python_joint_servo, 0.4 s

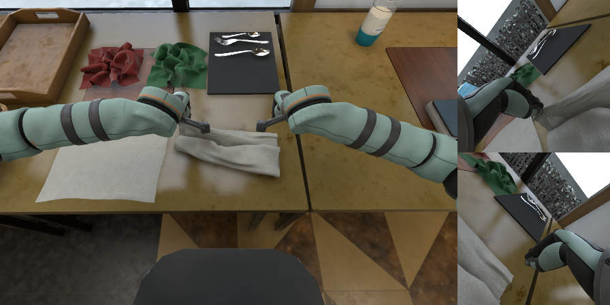R joints 53 46 -53 117 53 -100 102, 517 -125 65, 9 0 -100, 100 1 9, 0, tips 12 36 104, 18 43 105, 3 41 105. L joints 64 49 -66 117 55 -99 113, 513 111 65, 8 0 -100, -100 -1 -8, 0, tips 11 -34 105, 18 -39 104, 4 -41 106. Torso joints 193. Base. Head 0 52. Camera 163 0 543, 46 0 -89, 0 -100 0
right.servo_j([0.925, 0.801, -0.924, 2.040, 0.920, -1.753, 1.775])
right.gripper.move(0.000)
right.move_thumb(0.012, 0.036, 0.104)
right.move_index(0.018, 0.043, 0.105)
right.move_middle(0.003, 0.041, 0.105)
left.servo_j([1.118, 0.850, -1.157, 2.044, 0.967, -1.724, 1.973])
left.gripper.move(0.000)
left.move_thumb(0.011, -0.034, 0.105)
left.move_index(0.018, -0.039, 0.104)
left.move_middle(0.004, -0.041, 0.106)
torso.move(0.193)
base.move(0.000, 0.000, 0.000)
head.move(0.001, 0.899)

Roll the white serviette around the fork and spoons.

right.servo_j([0.918, 0.785, -0.932, 2.040, 0.943, -1.776, 1.788])
right.gripper.move(0.026)
right.move_thumb(0.012, 0.016, 0.104)
right.move_index(0.019, 0.060, 0.106)
right.move_middle(0.003, 0.057, 0.105)
left.servo_j([1.112, 0.847, -1.161, 2.039, 0.956, -1.716, 1.970])
left.move_thumb(0.015, -0.051, 0.099)
left.move_index(0.016, -0.031, 0.101)
left.move_middle(0.004, -0.035, 0.103)
